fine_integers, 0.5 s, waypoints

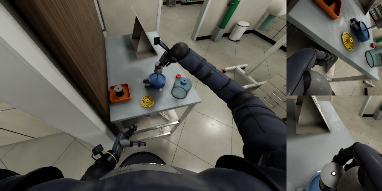R 635 -131 155, 19 37 -91, 90 -43 1, 44, tips 16 13 124, 21 72 125, 4 73 125, -13 65 122, -27 67 109. L 260 9 55, 28 -95 -17, -84 -33 43, 96, tips 15 12 123, 21 -106 124, 4 -106 125, -13 -107 122, -28 -104 102. Camera 122 -4 572, 57 -3 -82, -6 -100 0
63501,-13082,15485,-24254,-15446,-5361,4424,1567,1309,12427,2088,7187,12546,388,7277,12500,-1261,6488,12181,-2735,6704,10922,26035,931,5506,16996,-7484,10075,9600,1504,1197,12309,2111,-10564,12424,396,-10618,12530,-1256,-10691,12154,-2815,-10436,10223

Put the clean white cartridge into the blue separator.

63401,-13096,9104,-24259,-15430,-5379,2953,1605,3165,12195,2071,5985,12302,399,6719,12369,-1259,6459,12178,-2728,6689,10920,26025,934,5510,16992,-7481,10079,9600,1503,1196,12310,2112,-10563,12425,396,-10616,12531,-1257,-10692,12153,-2815,-10435,10223
